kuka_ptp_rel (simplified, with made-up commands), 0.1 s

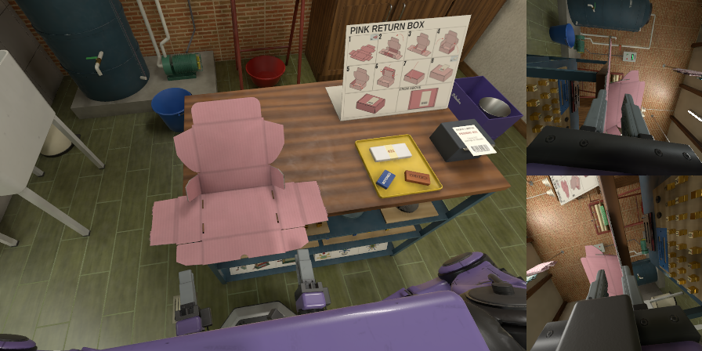R joints 22 42 67 118 -126 137 -29, 274 -134 837, 100 -7 -6, -6 6 -100, 26. L joints 21 44 66 116 -134 142 141, 267 156 837, 99 10 0, 1 -10 100, 26. Torso joints 787. Base. Head -9 57. Camera 117 -11 1489, 54 -8 -84, -15 -99 0

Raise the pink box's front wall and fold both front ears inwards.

R: PTP_REL {A1 -0.12, A2 0.03, A3 -0.03, A4 0.04, A5 -0.38, A6 0.21, A7 -0.19}
L: PTP_REL {A1 -0.22, A2 0.01, A3 0.08, A4 0.03, A5 -0.38, A6 0.11, A7 -0.20}
